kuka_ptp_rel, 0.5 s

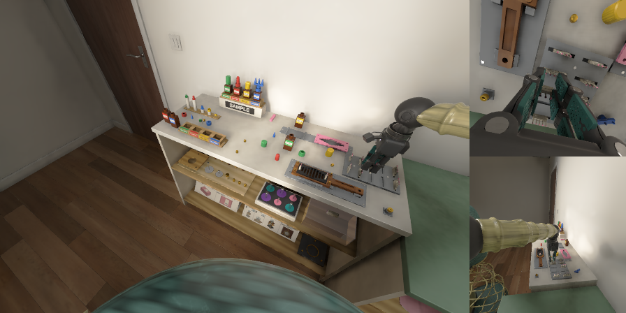R joints 132 64 41 111 -78 -74 -33, 669 -426 82, 1 0 -100, 94 -33 1, 19. Torso joints 592. Base. Head 10 45. Camera 129 12 593, 69 12 -71, 17 -99 0

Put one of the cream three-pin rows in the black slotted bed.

PTP_REL {A1 -0.74, A2 -7.14, A3 3.56, A4 6.64, A5 2.13, A6 2.24, A7 12.11}
GRIP(9.9)
